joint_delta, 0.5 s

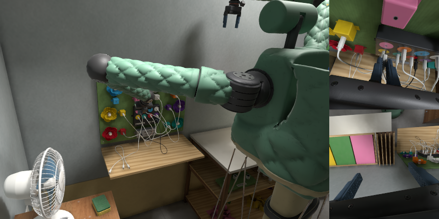R joints -18 135 40 101 -46 93 -144, 659 -337 883, 0 0 -100, 0 100 0, 110. L joints 99 48 -126 109 42 -44 -101, 840 243 294, 61 -10 -79, -17 -99 -1, 11. Torso joints 901. Base. Camera -402 910 906, 76 -53 -38, -56 -83 5

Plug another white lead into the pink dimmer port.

L502493499485520511489490 B500500500
